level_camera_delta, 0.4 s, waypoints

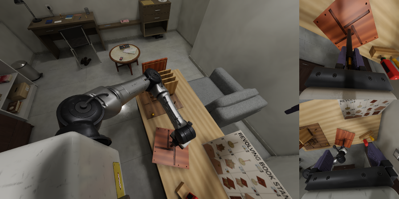R 440 273 87, 0 100 0, 32 0 -95, 94. L 165 672 123, 0 100 0, 63 0 -77, 18. Base. Head 71 58. Camera 914, 0 85 53, 100 0 0

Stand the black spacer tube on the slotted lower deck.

L500500500500500500514 B500500500
